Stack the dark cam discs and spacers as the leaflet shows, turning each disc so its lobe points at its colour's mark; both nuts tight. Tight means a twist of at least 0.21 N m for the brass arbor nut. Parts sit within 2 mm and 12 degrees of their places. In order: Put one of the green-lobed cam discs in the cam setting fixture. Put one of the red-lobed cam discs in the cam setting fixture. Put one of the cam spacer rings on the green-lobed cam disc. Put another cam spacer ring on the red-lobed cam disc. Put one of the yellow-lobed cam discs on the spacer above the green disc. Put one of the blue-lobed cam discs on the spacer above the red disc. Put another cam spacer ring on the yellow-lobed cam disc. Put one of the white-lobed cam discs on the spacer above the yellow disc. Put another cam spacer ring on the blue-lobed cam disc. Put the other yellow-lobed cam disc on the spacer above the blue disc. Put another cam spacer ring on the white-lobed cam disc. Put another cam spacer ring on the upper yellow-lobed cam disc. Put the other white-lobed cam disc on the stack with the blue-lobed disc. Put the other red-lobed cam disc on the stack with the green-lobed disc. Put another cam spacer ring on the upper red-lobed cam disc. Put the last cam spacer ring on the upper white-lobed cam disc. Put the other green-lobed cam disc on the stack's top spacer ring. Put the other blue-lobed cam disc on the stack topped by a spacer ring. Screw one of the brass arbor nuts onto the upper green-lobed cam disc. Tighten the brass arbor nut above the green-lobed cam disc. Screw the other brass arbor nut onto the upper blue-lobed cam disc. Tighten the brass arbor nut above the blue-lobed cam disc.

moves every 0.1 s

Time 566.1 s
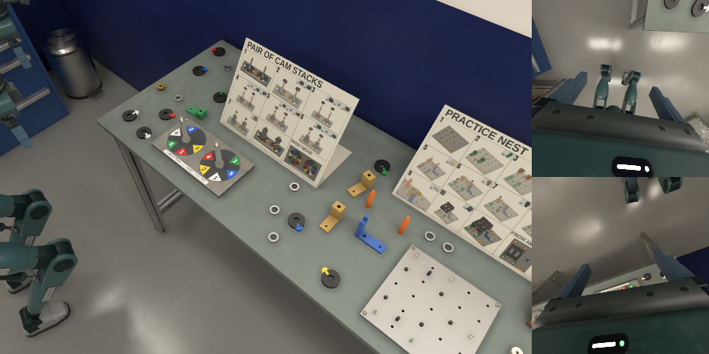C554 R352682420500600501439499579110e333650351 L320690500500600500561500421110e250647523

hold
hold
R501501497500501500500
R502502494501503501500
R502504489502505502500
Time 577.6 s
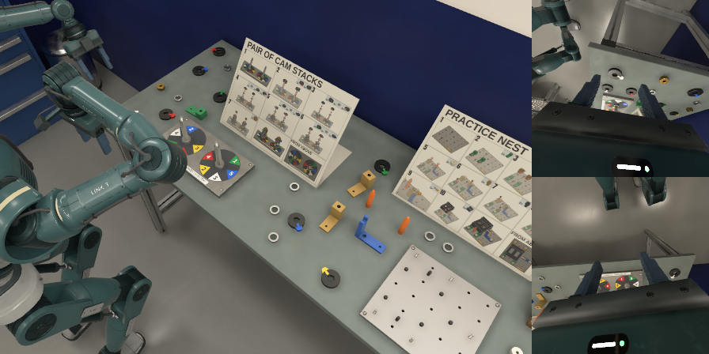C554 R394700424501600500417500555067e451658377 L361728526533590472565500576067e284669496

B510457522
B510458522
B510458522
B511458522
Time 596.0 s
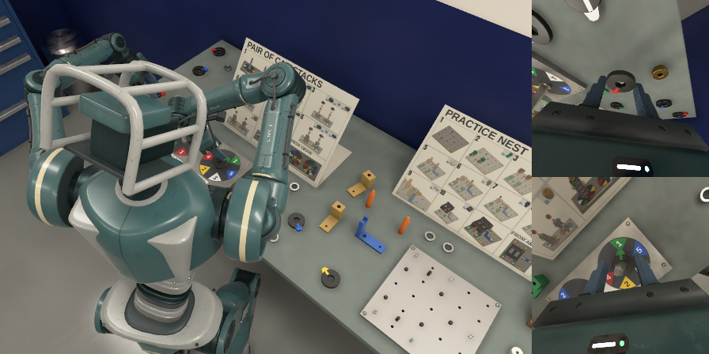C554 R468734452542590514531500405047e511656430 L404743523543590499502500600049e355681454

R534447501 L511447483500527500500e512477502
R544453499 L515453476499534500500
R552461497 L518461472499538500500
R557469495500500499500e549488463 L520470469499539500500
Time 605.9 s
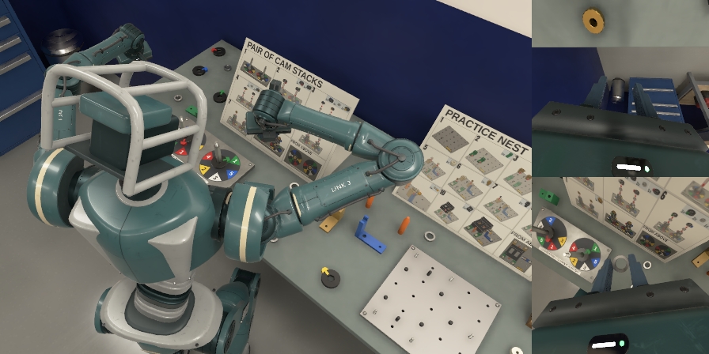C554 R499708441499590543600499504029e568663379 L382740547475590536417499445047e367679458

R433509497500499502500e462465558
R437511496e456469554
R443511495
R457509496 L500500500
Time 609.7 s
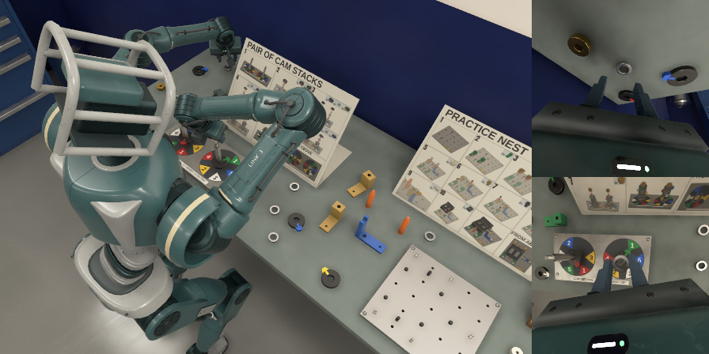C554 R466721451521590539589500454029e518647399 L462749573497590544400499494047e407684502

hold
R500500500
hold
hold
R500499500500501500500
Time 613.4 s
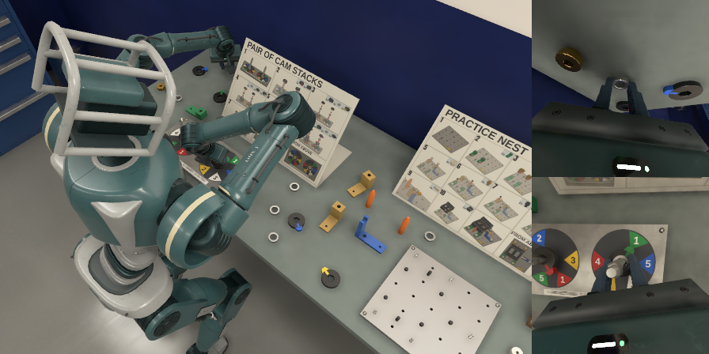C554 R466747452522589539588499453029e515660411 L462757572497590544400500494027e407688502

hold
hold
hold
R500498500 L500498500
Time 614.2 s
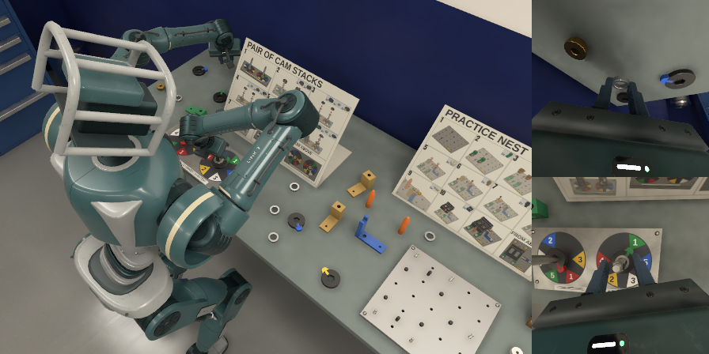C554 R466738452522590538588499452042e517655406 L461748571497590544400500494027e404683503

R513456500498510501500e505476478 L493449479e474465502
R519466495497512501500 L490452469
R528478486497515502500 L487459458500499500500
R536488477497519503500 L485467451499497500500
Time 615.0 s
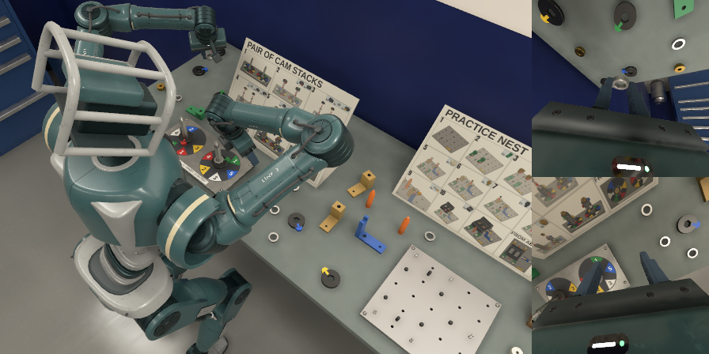C554 R492723433527595514546501411067e532649379 L451719536491590543402501479027e382662502

R542514452496539508500 L482493440499478501500e499487495
R541515451498540508500 L482496440499477501500e503488495
R540516450499540509500 L482498439499476501500e506490496
R539517449500538509500 L482501438499477500500e508491496
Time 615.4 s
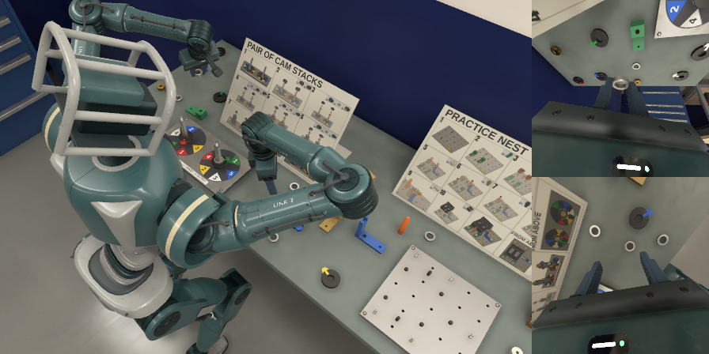C554 R509729413517599499490500400067e541658354 L444716511478590538414501449027e382656500

R538517448502536508500 L482504439499479500500e509492496
R537518447502534507500 L482507440499482501500e512493496
R535519448503530506500 L484510443499486501500e514495497
R535519448503525504500 L486513451499490501500e515496497
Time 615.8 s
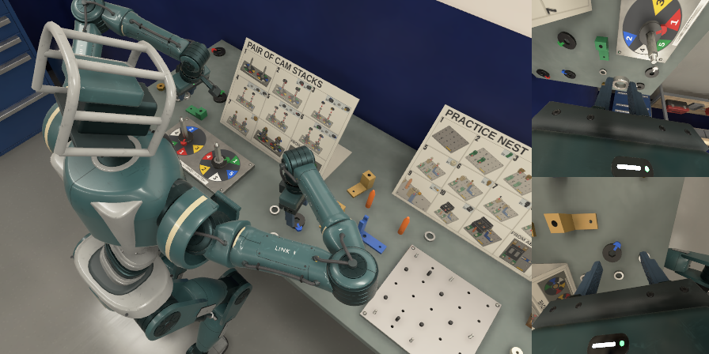C554 R524737391503600497445499416067e539677319 L437718487469590532429501429027e386653498

R534520446502519502500 L489513464499494500500
R533520446501513502500 L493511476499497500500
R530520448500507501500e456536460 L497506488
R527519453499503500500e461520468
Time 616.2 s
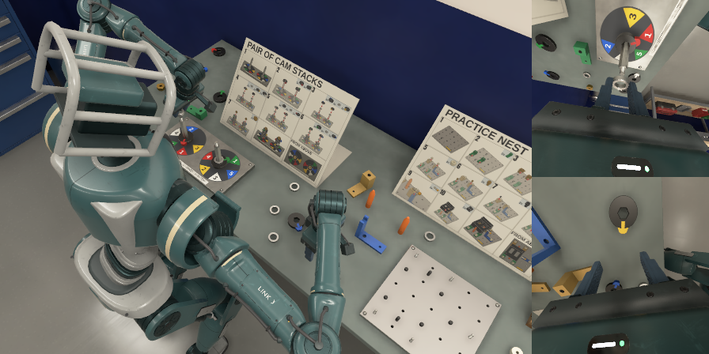C554 R537746369498600500429499429067e521698296 L434722476468590529433500425027e390653498

R520515463e471509478
R514509475 L500501500
R507504488
R503502496
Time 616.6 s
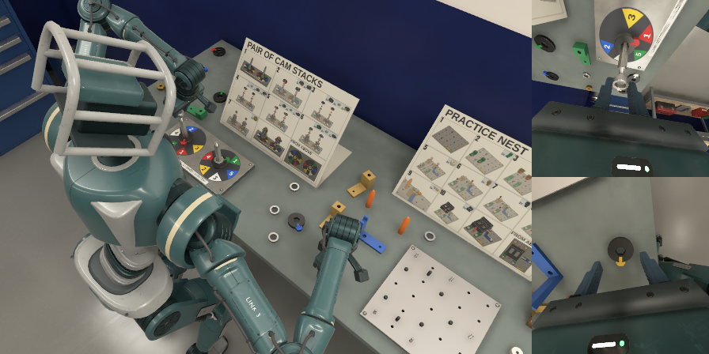C554 R543750357498600500429498430067e512700290 L434723476468590529434500425027e390653498

hold
hold
hold
L502509499
L503516499
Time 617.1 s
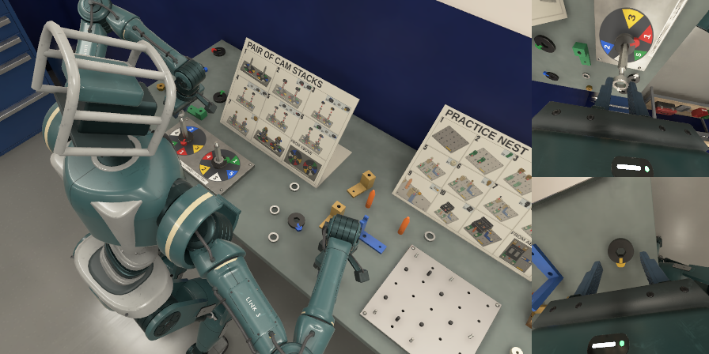C554 R543750357499600499429498430067e512700290 L434724476468590529433500425027e391653498

R500500500 L502517500
L501513500
L500511500
L500513499
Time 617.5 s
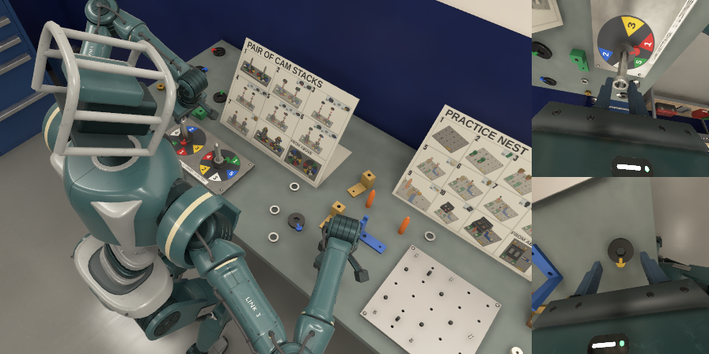C554 R543750357499600499429498430067e512700290 L434730475467590529433500425027e393656499

L500522500
R500501500 L501531500
R502510497 L500534500
R503518494500500499500 L500531500e510514503
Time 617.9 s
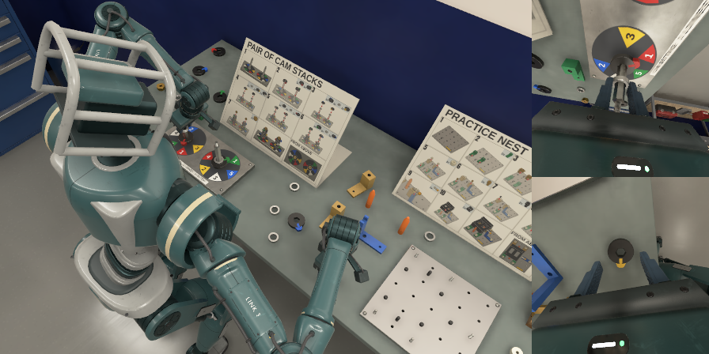C554 R543752357499600499429498430067e512700290 L434741475467590529434500425027e397663501

R503519495 L501523500
R501514498500500500472 L501514500
R500508500500500500500
L500502500
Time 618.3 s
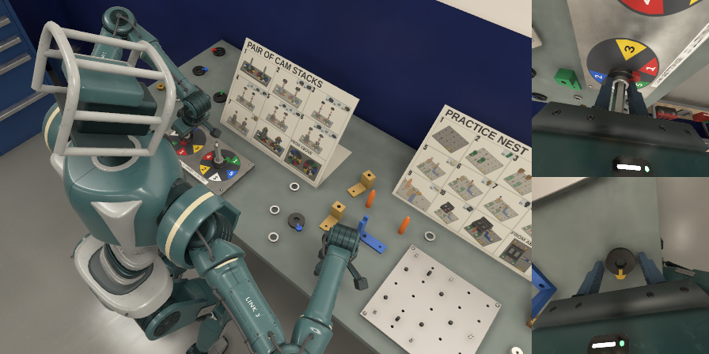C554 R544758355499600499429499430057e511700289 L434748475467590529434500425027e399666501

hold
hold
hold
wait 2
L500500500500500500515
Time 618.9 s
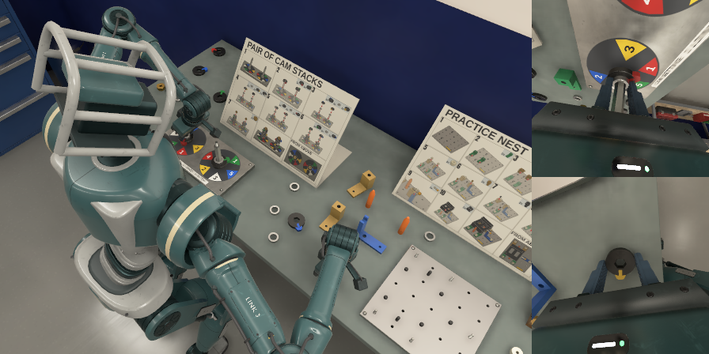C554 R544758356499600499429499430049e511700289 L434748475467590529433500425027e399666501

hold
hold
hold
R500495500 L500495500
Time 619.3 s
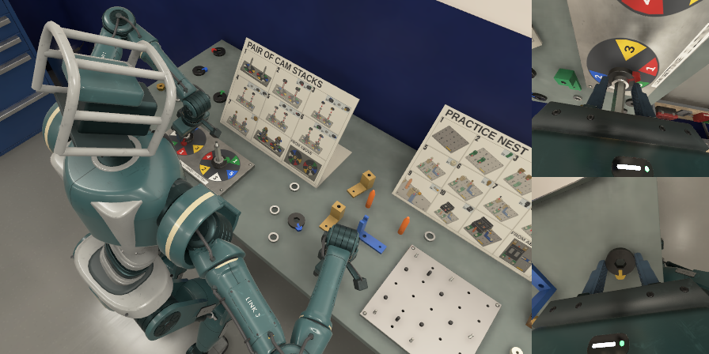C554 R544758356499600499429499430049e511700289 L434748475467590529434500425042e399666501

R500485500 L500484500
R498478504 L499471502500498499525
R494475511e508501505 L497458504499496498500
R486475523 L494457508498494498500
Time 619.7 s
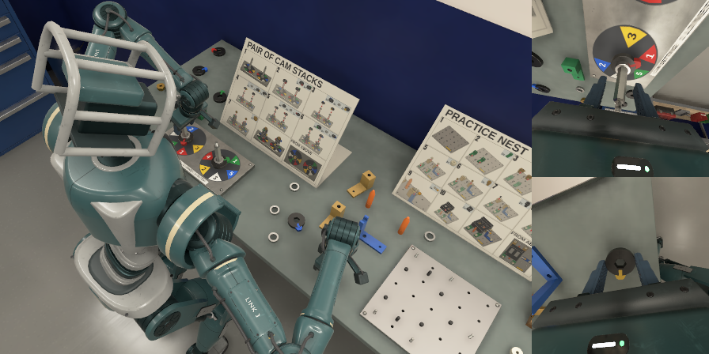C554 R543750358499600499429499430049e512700290 L434737476468591528436501424052e394660500

R477476536 L492465513498493498500
R470478546500498500500 L491478523498491498500
R467479551500496500500 L491489533498489497500e467502501
R465480553501491500500 L492500542497485496500
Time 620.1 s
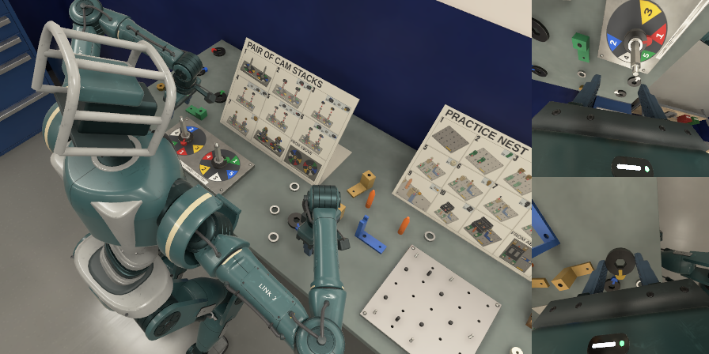C554 R532741375500600499431499428049e527691301 L430726485469593521446500416067e380658500

R464481553501485501500 L495509552497481493500
R464482552500479501500 L498515558497477491500
R463481552500475501500e526456570 L502517561497474490500
R462480551501471501500 L504518561498473490500
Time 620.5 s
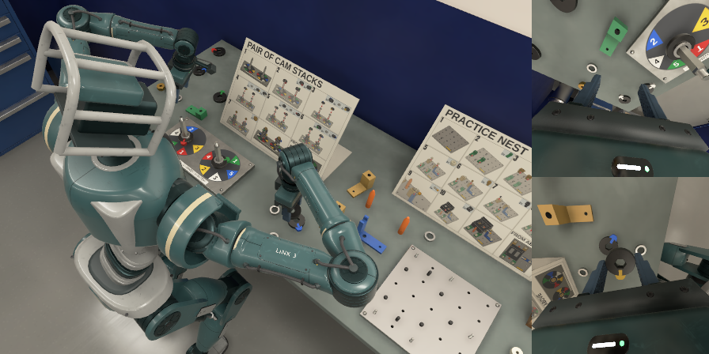C554 R517733397501600499453499412049e542674327 L429731508475597507475500403067e369666502

R462478550501468501500 L506518561499473489500e498513503
R461478549500466501500 L507518560500474489500e505512504
R460477548500466501500 L508519560501475489500e509511504
R458478547501466501500 L508520560502477490500
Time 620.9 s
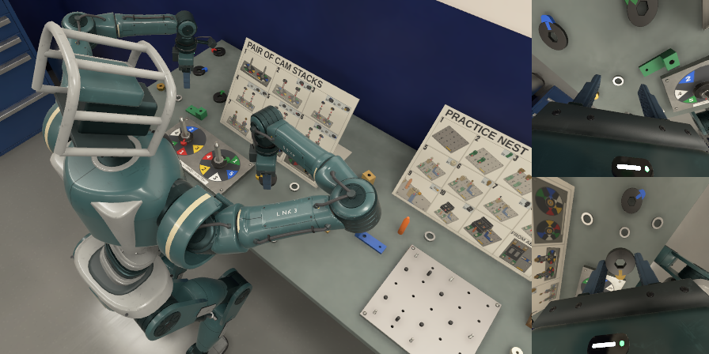C554 R501723417501600499497499400049e542660357 L431739533489599498513499401067e370671503

R456479546501467501500 L509519560503480492500
R454484545501471501500 L509519557503484494500
R453491544501475501500 L509518553502489495500
R453500541501480501500 L507515545502493497500
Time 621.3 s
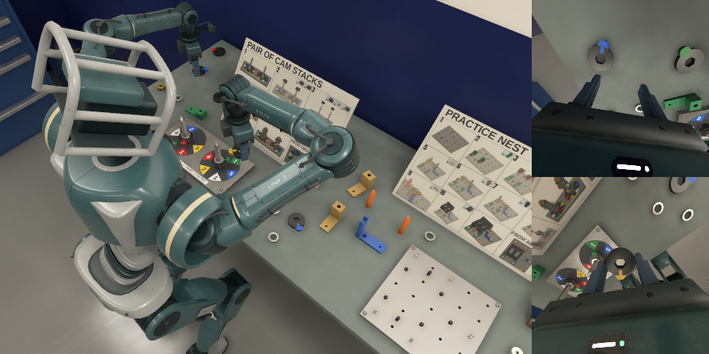C554 R482717436501600499538499408049e534655383 L433747557498600499536500407067e382679506

R456510539501485501500 L506511532
R463515533501491501500 L505507519501499499500
R473515524 L504504508
R484510515501499500500
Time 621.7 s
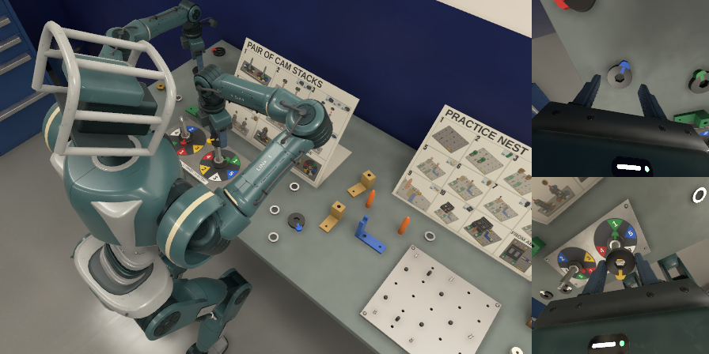C554 R467722449501600500551499414049e523657401 L435750567500600499539499408067e393684505

hold
R499501502 L501500500501500500500
hold
hold
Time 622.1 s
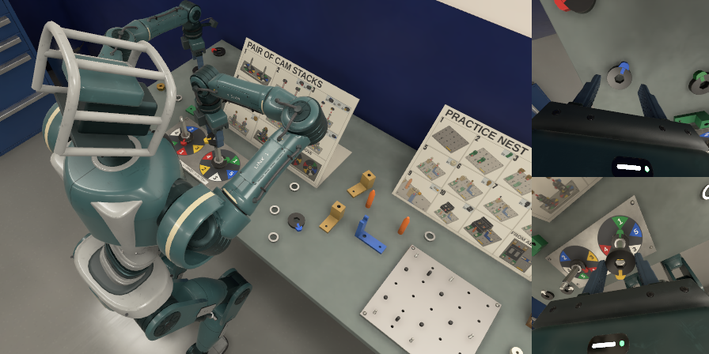C554 R465723451501600500552499414049e521657403 L435750567500600500539501408067e393684505

hold
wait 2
R500508501500500501500
R501515501
R501516500e501505502
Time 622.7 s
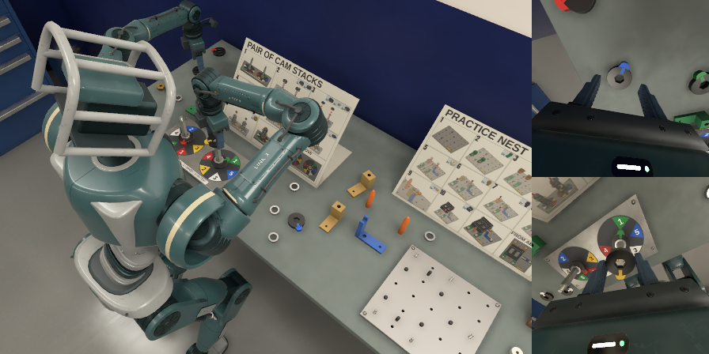C554 R465726451500600500552500414049e522659404 L435750567500600500539500408067e393684505

R500512500e500503502
R499510500e500503502
R500511500e500504502
R500519500
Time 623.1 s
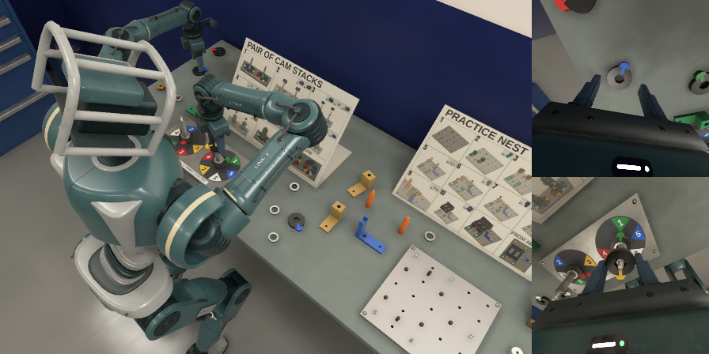C554 R465731451501600500552500414049e522660405 L435750567500600500539501408067e393684505

R500527500500500501500 L500501500
R500530500 L499510501500501500500
R499528500 L498520501500502500500
R499521500 L498521500
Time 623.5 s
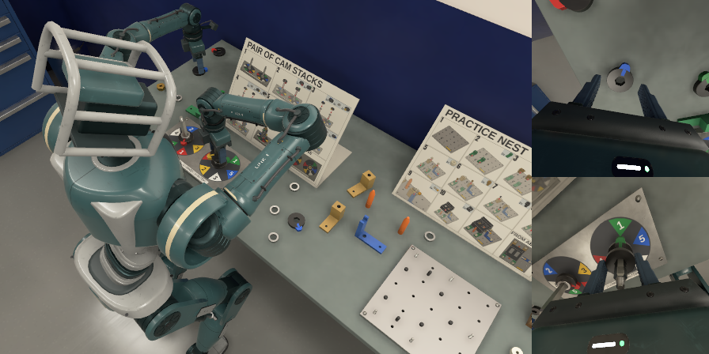C554 R465743451500600500552500414049e522666407 L434754567500600500538500407067e393687505

R499511500 L499515500500501500472
R500504500 L500507500
hold
hold
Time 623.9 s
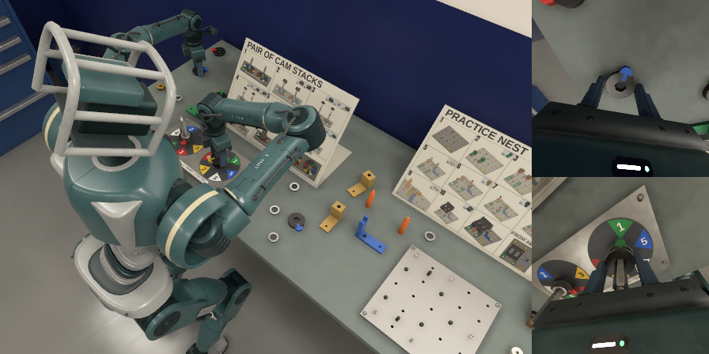C554 R465746451500600500552500414049e522668408 L434758567500600500537500407049e394689505

hold
hold
hold
hold
R499501500500500500511
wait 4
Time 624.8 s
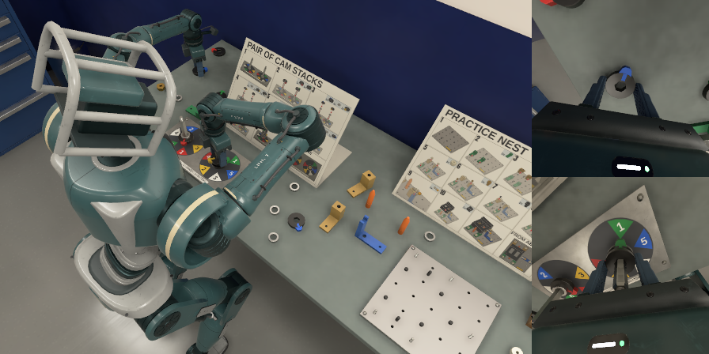C554 R465746451501600500552500414050e522668408 L434758567500600500537501407049e394689505

hold
R500501500
hold
R501494500 L500494500
R501484500e500497498 L500483500e499488500
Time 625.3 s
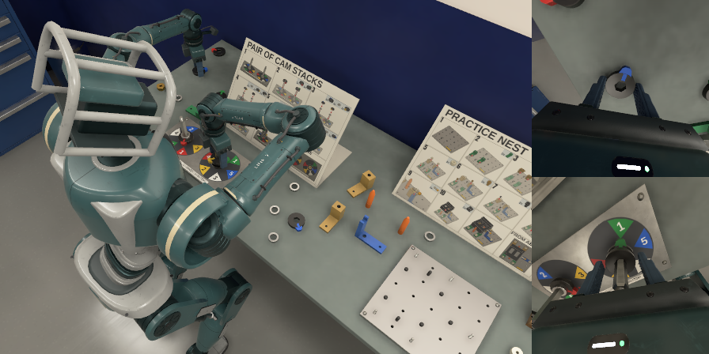C554 R465746451500600500552500414060e522668408 L434758567500600500537500407049e394689505

R502472500501497499487e501484493 L500467497500498500500
R506461498501494498500 L500452493500496500500
R511457496502491497500 L499446484500493500500
R517462494503488496500 L499447473500488500500
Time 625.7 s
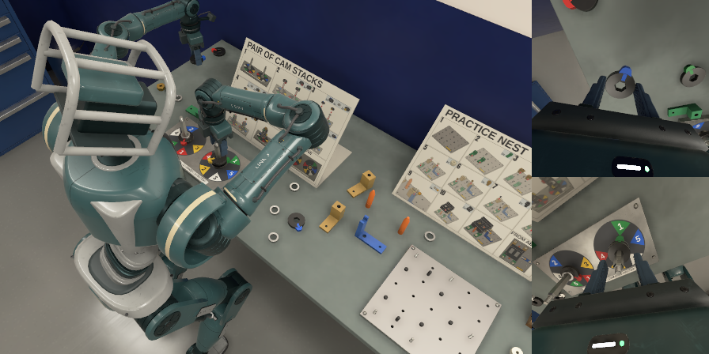C554 R468731450502600502558500418047e523660403 L434740564500600500542500409049e388678505

R525473492504485495500 L499453461500484500500
R533484489505482494500 L500460451499480500500e463473492
R541496486507478494500 L500468444499477500500e466477491
R549507484510472493500 L499476439499474500500e468483491
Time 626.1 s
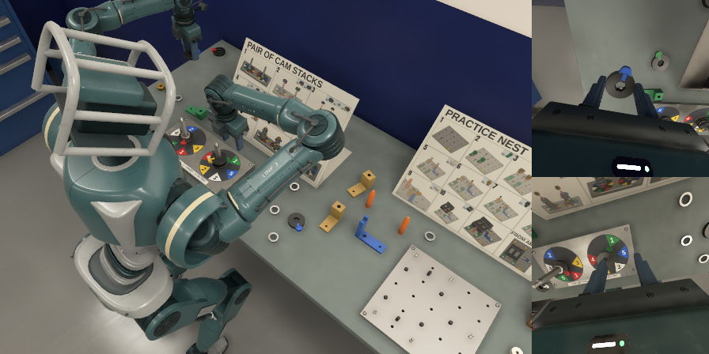C554 R481723446508599511577500436047e531657390 L435723545500600501565501424049e373666502

R553517483512469493500 L499482437499473500500e471488491
R553523483513467494500 L499487435499473500500e476492492
R551528483512468495500 L499492435499473500500e481492492
R550530483512471497500 L500495434499474500500
